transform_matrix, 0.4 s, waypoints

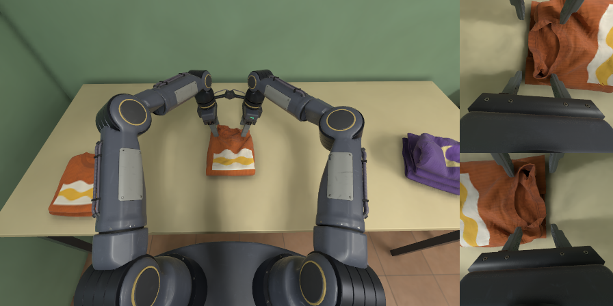R 628 -58 43, -7 21 -97, 100 1 -7, 60. L 629 57 43, -7 -21 -98, -100 -1 7, 60. Base. Head 0 54. Camera 47 0 679, 58 0 -81, 0 -100 0
right matrix: 0.010 0.997 -0.071 0.628 0.977 0.005 0.211 -0.058 0.211 -0.072 -0.975 0.043; gripper: 0.060
left matrix: 0.020 -0.997 -0.069 0.629 -0.978 -0.005 -0.209 0.057 0.208 0.072 -0.976 0.043; gripper: 0.060
base: 0.000 0.000 0.000
head: -0.002 0.949

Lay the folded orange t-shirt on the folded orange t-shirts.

right matrix: 0.010 0.997 -0.070 0.629 0.977 0.005 0.211 -0.057 0.211 -0.071 -0.975 0.023
left matrix: 0.020 -0.997 -0.068 0.629 -0.978 -0.005 -0.208 0.055 0.208 0.071 -0.976 0.023
head: -0.002 0.947
